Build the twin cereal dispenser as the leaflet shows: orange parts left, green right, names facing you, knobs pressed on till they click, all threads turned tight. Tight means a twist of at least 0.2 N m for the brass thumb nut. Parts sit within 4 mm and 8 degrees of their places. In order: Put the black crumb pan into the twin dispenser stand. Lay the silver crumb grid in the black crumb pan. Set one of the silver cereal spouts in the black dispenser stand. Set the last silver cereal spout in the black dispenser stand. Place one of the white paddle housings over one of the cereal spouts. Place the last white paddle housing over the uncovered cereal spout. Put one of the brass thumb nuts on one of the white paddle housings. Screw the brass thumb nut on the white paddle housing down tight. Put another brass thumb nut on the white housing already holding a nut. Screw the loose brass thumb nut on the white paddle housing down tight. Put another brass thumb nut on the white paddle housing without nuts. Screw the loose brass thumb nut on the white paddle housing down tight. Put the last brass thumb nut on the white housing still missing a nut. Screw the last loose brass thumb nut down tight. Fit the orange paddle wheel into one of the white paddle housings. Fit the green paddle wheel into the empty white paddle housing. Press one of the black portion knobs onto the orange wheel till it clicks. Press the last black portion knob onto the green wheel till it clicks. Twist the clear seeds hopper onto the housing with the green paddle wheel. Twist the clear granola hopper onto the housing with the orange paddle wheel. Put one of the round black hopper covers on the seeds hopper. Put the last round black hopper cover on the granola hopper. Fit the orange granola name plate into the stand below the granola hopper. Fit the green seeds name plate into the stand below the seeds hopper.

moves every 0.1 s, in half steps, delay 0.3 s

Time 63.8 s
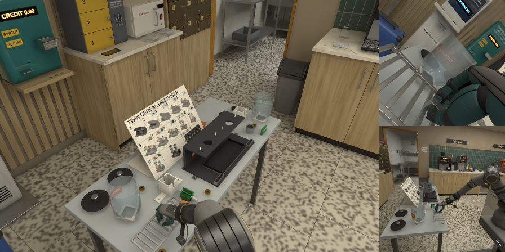C535 R478694392475595519423469556009t513527604i517548605m503549605e516602316

hold
hold
B500498500
B500492500
R502498502 B500482500
B500471500
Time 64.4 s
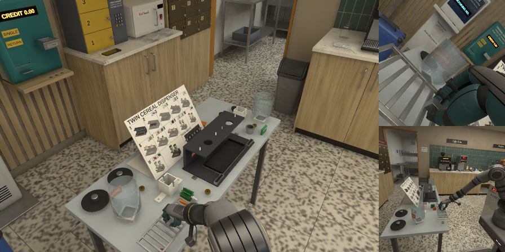C535 R481692389475595518423469556009t513527604i517548605m503549605e519600314

B500462500
B500454499
B500446499
B500440499
B501435500
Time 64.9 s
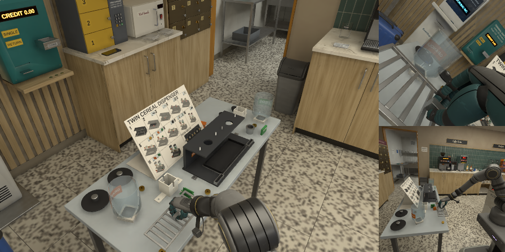C535 R489692400475595518423469556009t513527604i517548605m503549605e528600327

B501431500
B500428499
B500427499
B500427499
B500429500
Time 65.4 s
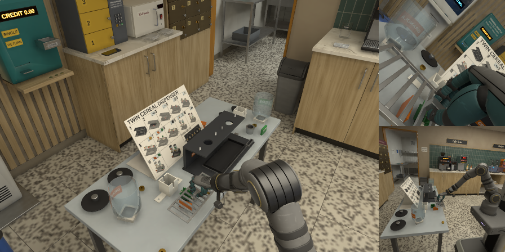C535 R508692427475595518423469556009t513527604i517548605m503549605e547600354

B500432500
B501437499
B501443499
B500450500
R498498498 B500458500
